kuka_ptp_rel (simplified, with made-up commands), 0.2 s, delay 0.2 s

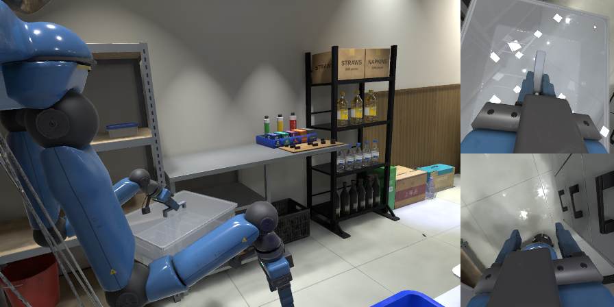R joints 30 4 112 0 -105 0, 430 -417 728, 16 -9 -98, -50 -87 0, 69. L joints -6 -6 121 -10 -75 13, 525 210 768, 64 10 -76, 15 -99 -1, 18. Torso joints 540. Base. Camera -46 -781 1234, 67 71 -22, 72 -69 -7

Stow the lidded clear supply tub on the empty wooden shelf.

L: PTP_REL {A1 -0.10, A2 -0.05, A3 -0.01, A4 -0.07, A5 0.04, A6 0.09}
L: GRIP(0.4)
SET_torso({t1 -17.7})
